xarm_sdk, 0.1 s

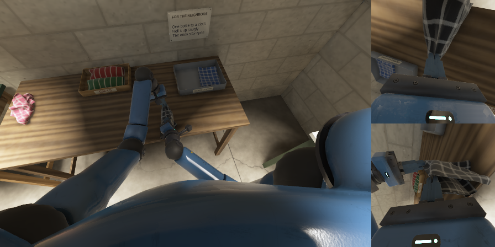R 482 8 179, 89 6 -45, -38 -43 -81, 3. L 600 12 171, 0 -26 -97, 0 97 -26, 2. Base. Camera 94 -12 836, 47 -9 -88, -19 -98 0
right.set_servo_cartesian([482.4, 8.5, 179.4, -119.0, -21.4, -74.9])
right.set_gripper_position(26)
left.set_servo_cartesian([600.1, 12.1, 170.6, -164.9, 0.1, -180.0])
left.set_gripper_position(20)
base.move(0.0, 0.0, 0.0)

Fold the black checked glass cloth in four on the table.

right.set_servo_cartesian([482.3, 8.1, 179.5, -119.0, -21.4, -74.8])
right.set_gripper_position(6)
left.set_servo_cartesian([600.2, 11.5, 170.6, -164.9, 0.1, -180.0])
left.set_gripper_position(0)
base.move(0.0, -0.1, 0.0)
